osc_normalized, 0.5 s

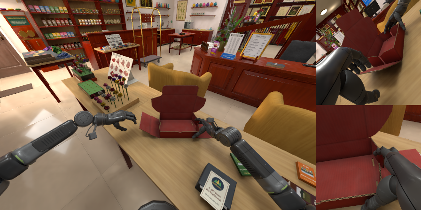R 516 -211 848, 20 63 -75, 93 -36 -6, 96, tips 0 -1 123, 25 129 108, 3 137 106, -13 131 104, -31 125 83. L 476 175 925, 21 -41 -89, -42 78 -46, 52, tips 15 -13 124, 21 -80 125, 4 -80 125, -12 -81 122, -27 -83 109. Base. Head 2 38. Camera 94 3 1399, 77 2 -64, 3 -100 0

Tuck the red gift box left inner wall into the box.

[0.002, 0.001, -0.001, 0.000, 0.000, 0.000, -1.00, 0.000, 0.000, 0.000, 0.000, 0.000, 0.000, 0.000, 0.000, 0.000, 0.000, 0.000, 0.000, 0.000, 0.000, 0.000, 0.064, 0.051, -0.285, -0.062, -0.029, -0.133, -0.08, 0.000, 0.000, 0.000, 0.000, 0.000, 0.000, 0.000, 0.000, 0.000, 0.000, 0.000, 0.000, 0.000, 0.000, 0.000, 0.000, 0.000, 0.000, 0.000, 0.000]
